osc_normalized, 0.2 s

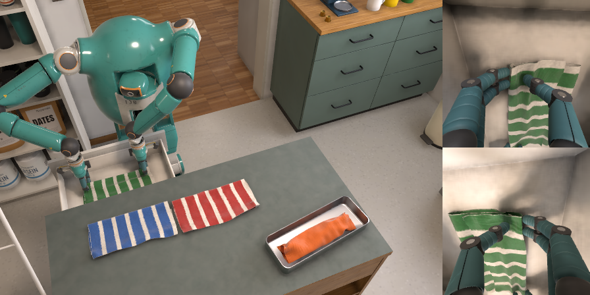R 286 -312 744, 4 0 -100, -100 1 -4, 21, tips 0 -20 145, 12 18 146, -12 18 146. L 282 -62 744, 5 0 -100, 100 -1 5, 21, tips 0 20 145, 12 -18 146, -12 -18 146. Base. Camera 1397 -86 2101, -62 21 -76, 33 94 -1

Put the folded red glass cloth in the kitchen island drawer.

[-0.026, 0.003, 0.010, -0.004, 0.012, -0.002, 0.67, 0.000, 0.006, 0.001, 0.000, -0.007, 0.004, 0.000, 0.000, 0.000, -0.024, 0.003, 0.007, -0.006, 0.016, 0.000, 0.68, 0.000, -0.013, 0.001, 0.000, 0.007, 0.000, 0.000, 0.000, 0.000, 0.000, 0.000, 0.000]
